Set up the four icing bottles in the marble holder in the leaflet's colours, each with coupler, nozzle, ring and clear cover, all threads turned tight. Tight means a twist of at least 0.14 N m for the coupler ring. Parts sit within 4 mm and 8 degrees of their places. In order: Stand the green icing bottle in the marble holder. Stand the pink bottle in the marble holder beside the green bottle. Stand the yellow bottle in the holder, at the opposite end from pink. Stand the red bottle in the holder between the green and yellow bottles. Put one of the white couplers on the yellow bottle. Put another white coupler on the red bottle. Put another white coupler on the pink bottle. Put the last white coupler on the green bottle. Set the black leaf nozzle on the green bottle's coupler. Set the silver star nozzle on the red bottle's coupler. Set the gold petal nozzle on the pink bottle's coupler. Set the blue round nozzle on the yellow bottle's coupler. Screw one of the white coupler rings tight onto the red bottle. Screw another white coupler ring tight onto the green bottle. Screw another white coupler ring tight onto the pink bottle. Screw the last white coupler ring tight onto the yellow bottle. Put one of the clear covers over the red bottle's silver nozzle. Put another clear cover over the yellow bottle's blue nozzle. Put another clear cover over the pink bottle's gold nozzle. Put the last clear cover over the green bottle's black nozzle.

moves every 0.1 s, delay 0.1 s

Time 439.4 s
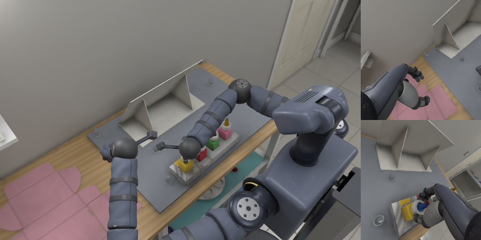C548 R508748429499600501508499600033t515522624i524570625m506571625r490543556l478542551e558691463 L451718401500600500560500420048t515485625i524422626m506422625r490459566l479461559e473692304

R501502500499480499500t500498500i500502500m500502500
R500502500499466499500t499497500i500503500m500504500
R500500500500454500500t499495500i500505500m500505500r500499501l500500501
R501499500500449500500r500498503l500499503e527500532
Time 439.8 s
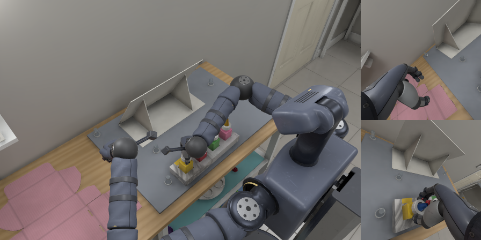C548 R508749429500600500478500598039t515519625i524573625m506574625r490543556l478542551e561689468 L451718401500600500560500420048t515485625i524422626m506422625r490459566l479461559e473692304

R502499500500448500500t500498500r501497505l501497504
R501499501500448500500r500499506l501499504
R500499501500448500500l501500502e538497531
R500499500499448500500r500500504l500500502
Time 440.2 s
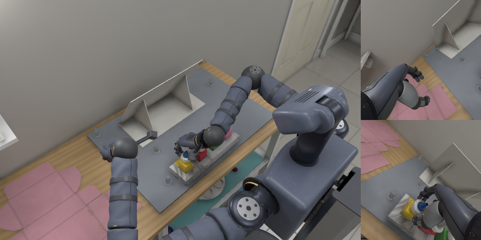C548 R508748429501600501416500554046t515516625i524577625m506578625r490540561l478539555e574688482 L451718401500600500560500420048t515485625i524422626m506422625r490459566l479461559e473692304

R500499500499450500500r500500502l500500502
R500499501499455501500r500500502
R500499501499460501500l500500502
R499499500499462500500
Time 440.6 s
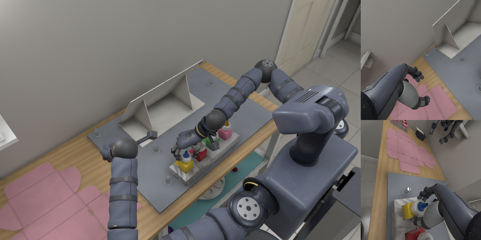C548 R508748429500600501402501482046t515516625i524577625m506578625r490541565l478540557e587689491 L451718401500600500560500420048t515485625i524422626m506422625r490459566l479461559e473692304

R499499500499463500500
R499499500499464500500l501500501
R499499501499463500500
R500500501500459500500
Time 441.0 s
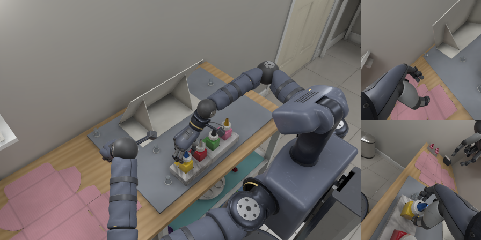C548 R508748429500600501426500432046t515516625i524577625m506578625r490541566l478539559e589693493 L451718401500600500560500420048t515485625i524422626m506422625r490459566l479461559e473692304

R500500500500455500500
R500500499500451500500
R500500499500449500500
R500499500501448500500e460499468
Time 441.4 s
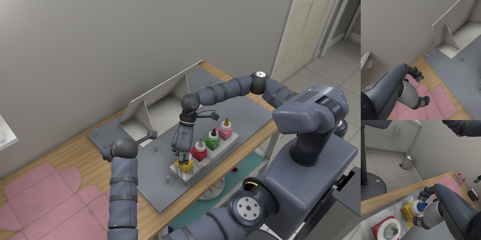C548 R508748429500600500484500401046t515516625i524577625m506578625r490541566l479539559e580703487 L451718401500600500560500420048t515485625i524422626m506422625r490459566l479461559e473692304

R500499500501449500500e462487466
R500499500501459500500e471484471
R500500500501472500500
R501500501501485500500
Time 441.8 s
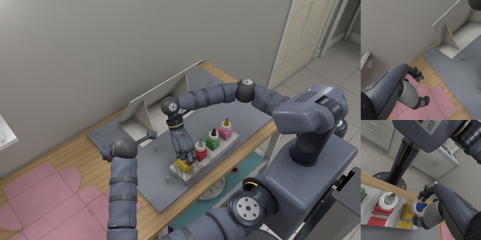C548 R508747429500600499553499415046t515516625i524577625m506578625r490541566l479539559e565700474 L451718401500600500560500420048t515485625i524422626m506422625r490459566l479461559e473691304

hold
R500500501501499500500
hold
Rt500504500i500496500m500497500
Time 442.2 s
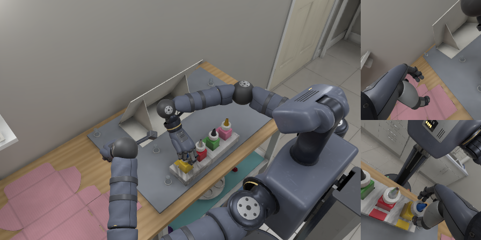C548 R508747429500600500564500423046t515516625i524577625m506578625r490541566l479539559e563699470 L451718401500600500560500420048t515485625i524422626m506422625r490459566l479461559e473691304

Rt500506500i500495500m500495500
R500500500500501500500i500495500m500495500
Rt500500499i500495500m500495500
R500500500500502500500t500499500i499499500m500495500
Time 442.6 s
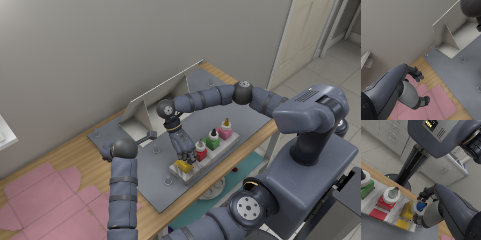C548 R508747429500600500564500423038t515520625i524573626m506573625r490541566l479539559e563699470 L451718401500600500560500420048t515485625i524422626m506422625r490459566l479461559e473691304

R500500500501509500500m500498500
R500500500500518500500t501511499i499495499m500497499
R501500501500532500500t502522495i499489497m500493497r500500497l500500497e521499524
R501500501500545500500t502522495m500492497
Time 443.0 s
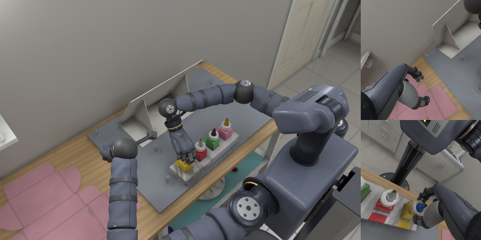C548 R508748429500600501547501412035t515520625i524571625m506571625r490541566l479539559e568700476 L451718401500600500560500420048t515485625i524422626m506422625r490459566l479461559e473692304

R501500501500551501500t502523494i499488497m500490496r500500497
R501500500499553501500t503525493i498487497m499489496r500500497l501501498e539491531
R501499500499550501500t504527492i498486497m499487496l501501498
R500499500500546501500i498486496r500500497l501501498e527472516
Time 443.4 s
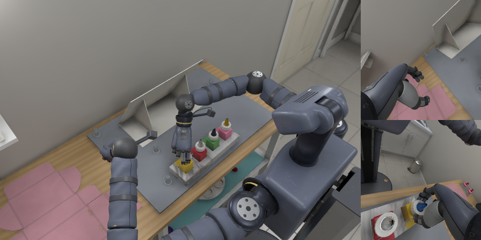C548 R508748429500600501482501402033t514522624i524570625m506571625r490541562l479540556e580698487 L451718401500600500560500420048t515485625i524422626m506422625r490459566l479461559e473692304

R500499500500542501500l500500498e520463509
R500499500500536501500i498485496r500501497l500500498
R500499500500532501500
R501499500500532500500t503527492r500501498l500501498
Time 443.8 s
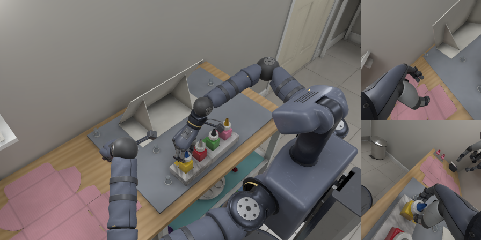C548 R508748429500600501428501431033t515522624i524570625m506570625r490541559l479540553e588684491 L451718401500600500560500420048t515485625i524422626m506422625r490459566l479461559e473692304

R501500499500532500500e498484495
R501500499500532500500e496510500
R500500500500533500500r499501499e492528502
R500500501500540500500e485527497
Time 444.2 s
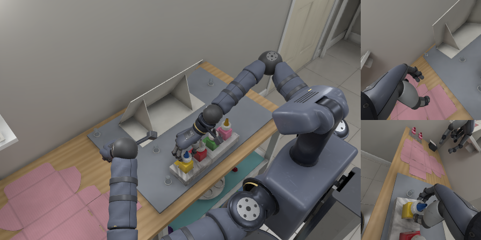C548 R508748429500600501404501472033t515522624i523570625m506570625r490542557l478541551e588679490 L451718401500600500560500420048t515485625i524422626m506422625r490459566l479461559e473692304

R500500500500548500500
R500500499500553500500
R500500499501554500500e461500470
R500500500501553500500
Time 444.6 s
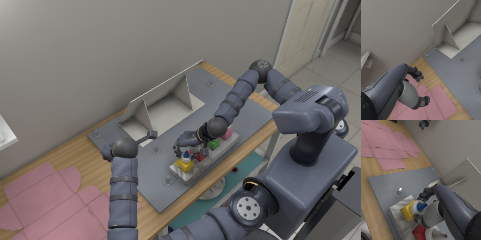C548 R508748429500600499412500548033t515522624i523570625m506570625r490542556l478541551e574686482 L451718401500600500560500420048t515485625i524422626m506422625r490459566l479461559e473692304

R500500500501552500500
R501500500501543499500
R501500500501531499500
R501500500500517499500
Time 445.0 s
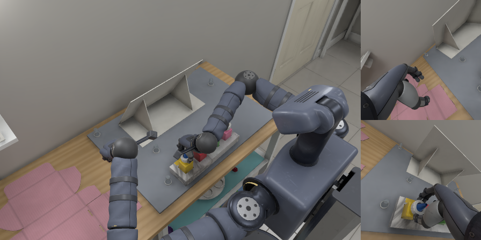C548 R508748429499600500458499591033t515522624i523570625m506570625r490542556l478541551e564689472 L451718401500600500560500420048t515485625i524422626m506422625r490459566l479461559e473692304

R501499500500506499500
hold
hold
hold
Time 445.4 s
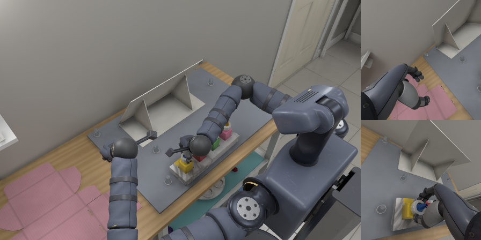C548 R508748429500600500472500596033t515522624i523570625m506570625r490542556l478541551e562691469 L451718401500600500560500420048t515485625i524422626m506422625r490459566l479461559e473692304

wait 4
Rt502517496i499491498m500492497
R501499500500498500500t500503500i500498500m500499500
R501499500500490500500t500499500i500501500m500501500
R500499500500480500500t500498500i500502500m500503500
R500500500500466500500t500497500i500503500m500504500
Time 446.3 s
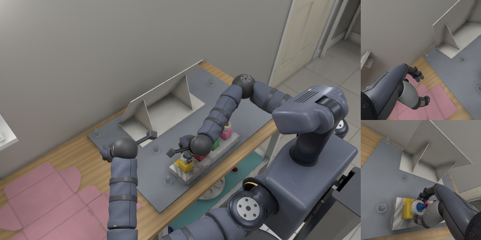C548 R508748429500600500466500594036t515520625i524571626m506571625r490542556l478541551e563690470 L451718401500600500560500420048t515485625i524422626m506422625r490459566l479461559e473692304

R501500500500454500500t500495500i500505500m500505500r500499501l500499501
R502500500500449500500t500497500r500499504l501498503e536496534
R501500501499447500500l501498505
R500499500499448500500r500499507l500500504e538499528
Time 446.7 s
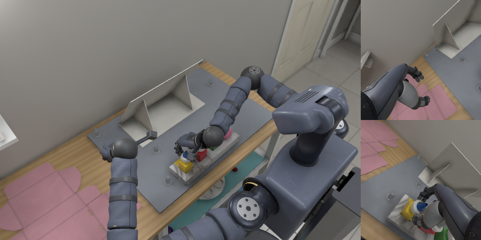C548 R508748429500600501417500556046t515516625i524576626m506577625r490541558l478540552e573688481 L451718401500600500560500420048t515485625i524422626m506422625r490459566l479461559e473692304

R500499500499449500500l500500502
R501500500500454500500r500499504l500500502e525493514
R500500500499460500500r500500502
R500499500499463500500t500501500l500500502
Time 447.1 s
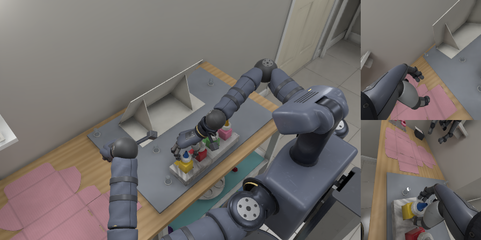C548 R508748429501600502401501484046t515516625i524577626m506577625r490540565l478540557e587687491 L451718401500600500560500420048t515485625i524422626m506422625r490459566l479461559e473692304

R499499501499464500500
R499500501499464500500l501500501
R500500500499463500500l501500501e493534499
R500501500499459500500
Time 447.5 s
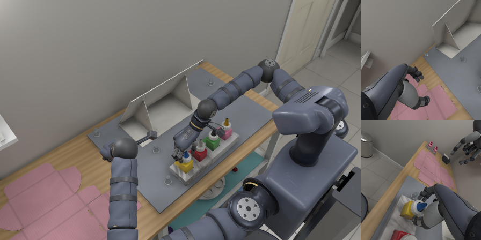C548 R508748429500600501424501434046t515516625i524577626m506577625r490540566l478539559e589691492 L451718401500600500560500420048t515485625i524422626m506422625r490459566l479461559e473692304

R500501501500455500500
R500500500500451500500
R500500499500448500500
R500500499501447500500e460500468
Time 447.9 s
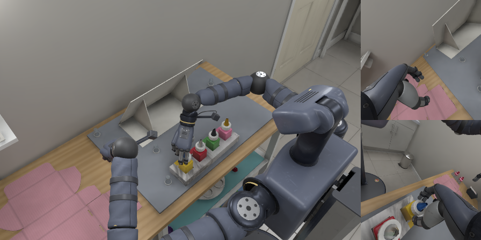C548 R508748429500600500481500402046t515516625i524577626m506577625r490540566l479539559e580703487 L451718401500600500560500420048t515485625i524422626m506422625r490459566l479461559e473692304

R500500499501448500500e460489465
R500499500501458500500
R500500500501470499500e480489477
R500500501501483499500
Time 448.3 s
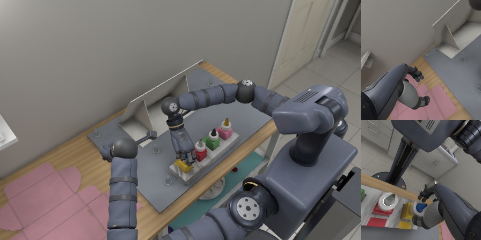C548 R508748429500600499556500417046t515516625i524577626m506577625r490540566l479539559e563700471 L451718401500600500560500420048t515485625i524422626m506422625r490459566l479461559e473692304

R500500501501494500500
hold
hold
hold
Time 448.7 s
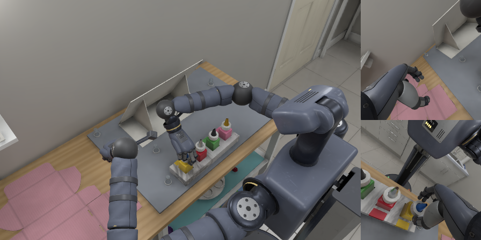C548 R508748429500600500565500424046t515516625i524577626m506577625r490540566l479539559e562700470 L451718401500600500560500420048t515485625i524422626m506422625r490459566l479461559e473692304

hold
Rt500505500i500495500m500495500
R501500500500501500500
Rt500505500i500494500m500495500
R500500500500502500500t500499500i500494500m500495500
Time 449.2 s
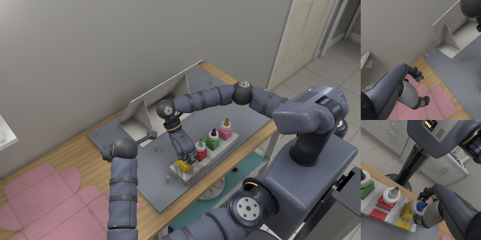C548 R508748429500600500564500423038t515520625i524573626m506573625r490540566l479539559e563700470 L451718401500600500560500420048t515485625i524422626m506422625r490459566l479461559e473692304

R500500500500510500500i500499500m500495500
R500500500500520500500m500494500
R501500501500533501500t501513498i499494499m500497499r500500499l500500499e524500526
R501500501500545501500t502523495i499489498m500493497r500500497l500500497
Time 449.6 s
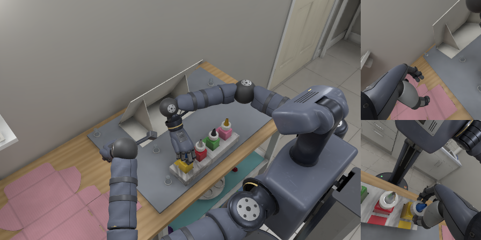C548 R508748429500600501546501411037t514518625i524571626m506569626r490540566l479539559e565700473 L451718401500600500560500420048t515485625i524422626m506422625r490459566l479461559e473692304

R501500501500552500500t503531491i498485496m500488495e539495534
R501500500499553500500t504529491r500500497l501501498
R501500500499550501500t505529491i498483495m499486494r500500497l501501498
R500500500500546501500l501501498e527470516
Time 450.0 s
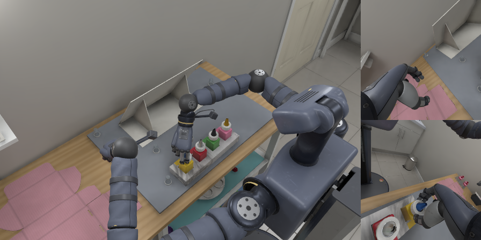C548 R508748429501600501471501404033t514522624i524570626m506569625r490540562l479540556e580698487 L451718401500600500560500420048t515485625i524422626m506422625r490459566l479461559e473692304

R500499500500541501500r500500497l500500498
R500499500500536501500
R501499500500532501500t504529491m500487495r500501497l500500498e506463497
R501499500500531501500l500501498e501469494
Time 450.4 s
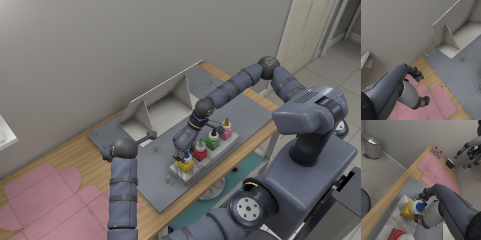C548 R508748429500600501423501437032t514522624i524570626m505569625r490540559l479540554e588685491 L451718401500600500560500420048t515485625i524422626m506422625r490459566l479461559e473692304

R501500499500532500500t503521495i498487497m500491497r500501498l500501498e498491497
R501500499500533500500r500501498e496513501
R500500500500535500500t503524494i498486496m500489496e491529501
R500500500500542500500t504527493i498484496m500488496r500501499e482526494
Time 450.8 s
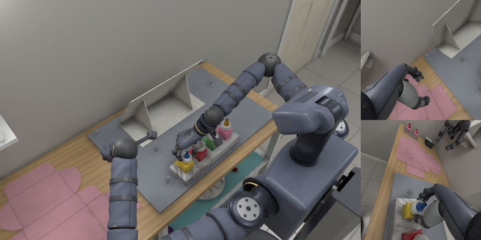C548 R508748429500600501402500480033t514521624i524570626m506569625r490541556l478541551e588680490 L451718401500600500560500420048t515485625i524422626m506422625r490459566l479461559e473692304

R500500500500550500500t504530491i498483495m500487495r500502499
R500500499500554500500
R500500499501554500500e460502469
R500500500501553499500
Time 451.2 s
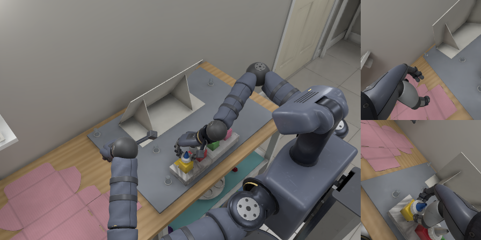C548 R508748429499600500420500560033t514521624i524570626m506569625r490543556l478542551e573688481 L451718401500600500560500420048t515485625i524422626m506422625r490459566l479461559e473692304

R500500500501551499500e466505467
R501500500501541499500
R501500499501528499500
R501500500500515499500
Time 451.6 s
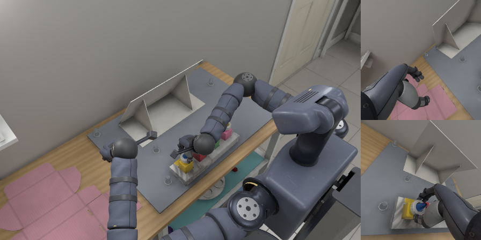C548 R508748429499600500468499595033t514522624i524570626m506569625r490543556l478542551e562691470 L451718401500600500560500420048t515485625i524422626m506422625r490459566l479461559e473692304

Rt504526493i498484496m500488496
Rt504521495i499487497m500491497
hold
Rt502516497i499490498m500493498
Rt500506499i499497499m500497499
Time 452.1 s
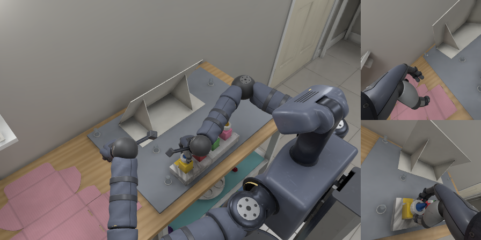C548 R508748429500600500472500596033t515521624i525570626m506569625r490543556l478542551e562691469 L451718401500600500560500420048t515485625i524422626m506422625r490459566l479461559e473692304

R501500499500498500500t499499500i499501500m500501500
R501500499500490500500t500498500i499502500m500502500
R500500500500480500500t500497500i500503500m500503500
R500500501500466500500t500496500i500504500m500504500e520490522
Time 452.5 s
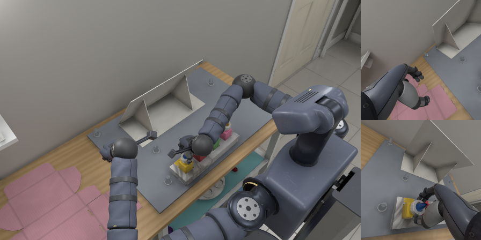C548 R508748429500600500458500591039t515519625i524573626m506572626r490543556l478542551e564690472 L451718401500600500560500420048t515485625i524422626m506422625r490459566l479461559e473692304

R501500501500454500500i500506500m500506500r500498504l500499501
R501499500500448500500i500503500l501498505
R501499500500447500500r500498507l500499504e538496531
R501500501499448500500t500501500r500500504
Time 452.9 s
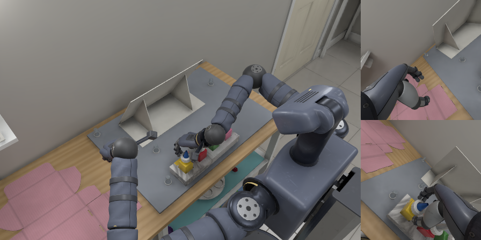C548 R508748429500600501407500538047t515515625i524578626m506578626r490541561l478540555e578687485 L451718401500600500560500420048t515485625i524422626m506422625r490459566l479461559e473692304

R500500500499450500500r500500504l500500502e533500522
R500500500499456500500e523487512
R500499500499463500500l500500502e514472503
R500499500499466500500r500500502l500500502e507477499
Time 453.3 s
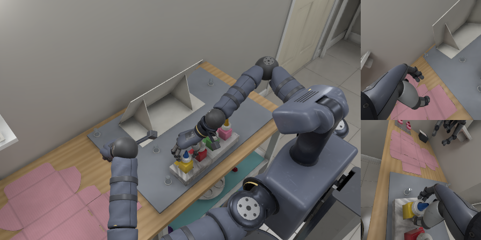C548 R509749429501600501402501478046t515516625i524578626m506578626r490541564l478540557e587685490 L451718401500600500560500420048t515485625i524422626m506422625r490459566l479461559e473692304

R499498501499468501500
R499499501499468500500r500499501e501511503
R499500501499468500500
R499500501500466500500l501499501
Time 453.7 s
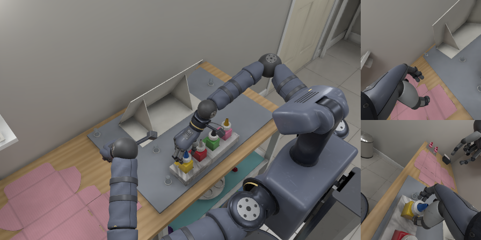C548 R508748429500600501424501435046t515516625i524578626m506578626r490540566l478540559e589681491 L451718401500600500560500420048t515485625i524422626m506422625r490459566l479461559e473692304

R500501500500461500500e487531496
R500500499500456500500
R500500500500451500500
R500500500500448500500e464514474
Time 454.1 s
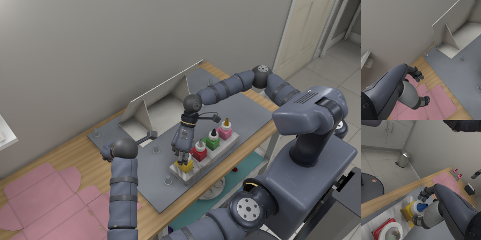C548 R508748429500600500476500403046t515516625i524578626m506578626r490540566l479539560e583694489 L451718401500600500560500420048t515485625i524422626m506422625r490459566l479461559e473692304

R500500500501448500500
R500500500501450500500
R500501499501460499500e470498469
R500500500501472499500
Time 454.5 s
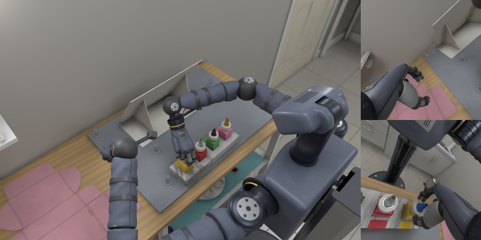C548 R508748429500600499549499413046t515516625i524578626m506578626r490540566l479539560e568699476 L451718401500600500560500420048t515485625i524422626m506422625r490459566l479461559e473692304

R500500501501485500500
hold
R501500501
hold
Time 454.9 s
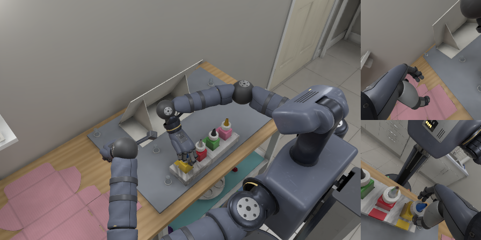C548 R508748429500600500564500424046t515516625i524578626m506578626r490540566l479539560e562698470 L451718401500600500560500420048t515485625i524422626m506422625r490459566l479461559e473692304

Rt500504500i500494500m500495500
Rt500505500i500493500m500494500
R500500500501501500500t500505500i500493500m500494500
Rt500499500i500493500m500494500
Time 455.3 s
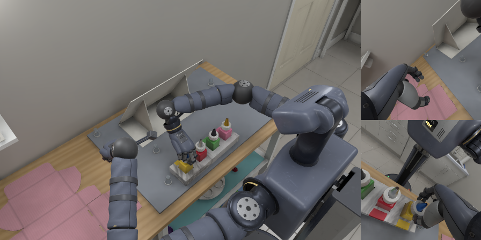C548 R508748429500600500564500423037t515520625i524571626m506572626r490540566l479539560e563698470 L451718401500600500560500420048t515485625i524422626m506422625r490459566l479461559e473692304

R501500500500502500500i500498500m500494500
R500500500500510500500t501507499i499495499m500498499
R500500501500520500500t502521496i499492498m500495498r500501498l500501498
R500500501500533500500t503530492i498487496m499490495r500500497l501500497e524499525
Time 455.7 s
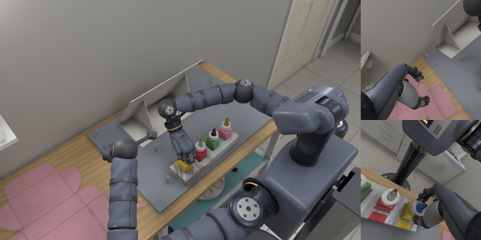C548 R508748429500600501555501417035t515519625i524569626m507570626r490540566l479539559e564698472 L451718401500600500560500420048t515485625i524422626m506422625r490459566l479461559e473692304

R500500501500546501500t503530491i498485495m499487495l501500497
R501500501500552501500t503530491i498483495m499485495r500500497l501500498e538494534
R501500500500552501500r500500497l500500498
R500500500500549501500l500500498e534481523
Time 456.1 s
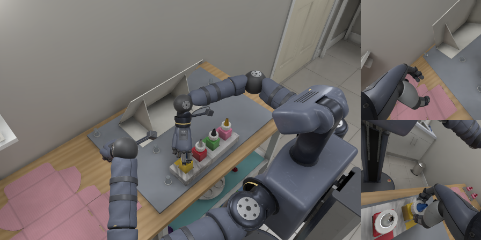C548 R508748429501600502480502402033t514521624i524569626m506570625r491540562l479539556e580696487 L451718401500600500560500420048t515485625i524422626m506422625r490459566l479461559e473692304

R500500500499546501500r499500497l500500498e526466514
R500500501499541501500
R500500501500535501500r500501497l500501498
R501500500501532501500
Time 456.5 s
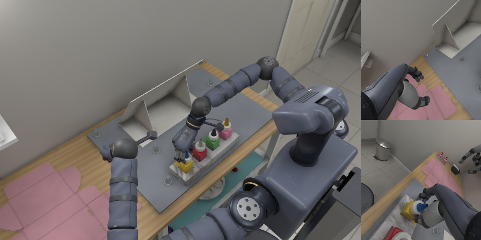C548 R508748429500600500427501432033t514521624i525568626m506570625r490540559l479540553e588681490 L451718401500600500560500420048t515485625i524422626m506422625r490459566l479461559e473692304

R501500500500530500500
R501500500500529500500t504530491r499501499l500501499e497478491
R501500500500529500500e497502499
R501500500500529500500e495520504
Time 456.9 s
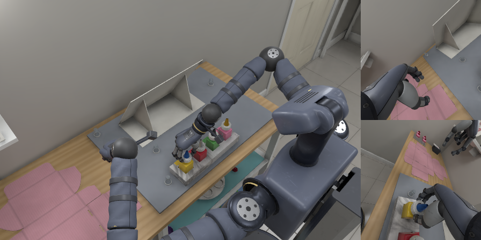C548 R508748429500600501405500470033t514521624i525568626m506570625r490541557l478541552e587672488 L451718401500600500560500420048t515485625i524422626m506422625r490459566l479461559e473692304

R500500501500534500500r500501499l500501499e490526502
R500500500500544500500
R500500499500551500500
R500500499501553500500
